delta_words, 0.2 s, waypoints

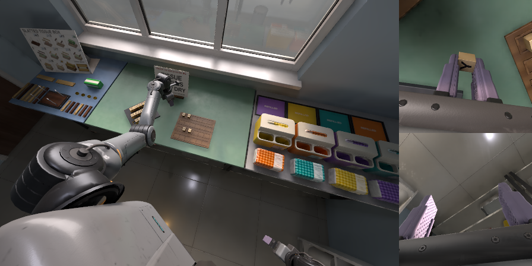R 346 765 -236, 0 100 0, -71 0 71, 94. L -206 782 584, 0 100 1, 53 0 -85, 23. Base. Head 45 66. Camera 1653, 0 91 41, 100 0 0

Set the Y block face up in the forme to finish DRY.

R right 0 L left 45 down 1 near 23 tipaway 0 close 23 B500500500 E500500
